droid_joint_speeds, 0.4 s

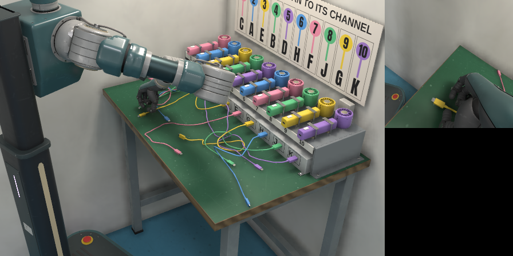R joints 63 50 -93 114 -95 46 163, 369 -34 15, -22 -2 -98, 20 98 -6, 11, tips 17 29 106, 18 66 107, 6 44 74, -10 40 66, -21 38 59. Torso joints 701. Base. Camera -626 -1095 892, 64 54 -55, 65 -76 0

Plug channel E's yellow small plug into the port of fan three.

[-0.03, -0.01, -0.09, -0.07, -0.06, -0.12, 0.03, 0.88, 0.000, 0.000, 0.000, 0.000, 0.000, 0.000, 0.000, 0.000, 0.000, 0.000, 0.000, 0.000, 0.000, 0.000, 0.000, -0.001, 0.000, 0.000, 0.000]
